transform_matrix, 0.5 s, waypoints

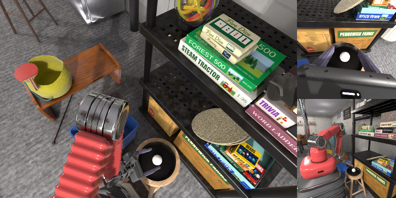R 460 108 605, 79 -18 -59, -23 -97 -1, 92. Camera 289 22 1567, 34 35 -87, 78 -62 6
matrix: 0.574 -0.231 0.785 0.460 -0.144 -0.973 -0.181 0.108 0.806 -0.009 -0.592 0.605; gripper: 0.092

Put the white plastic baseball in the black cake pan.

matrix: 0.574 -0.227 0.787 0.449 -0.138 -0.974 -0.180 0.110 0.807 -0.006 -0.590 0.635; gripper: 0.128
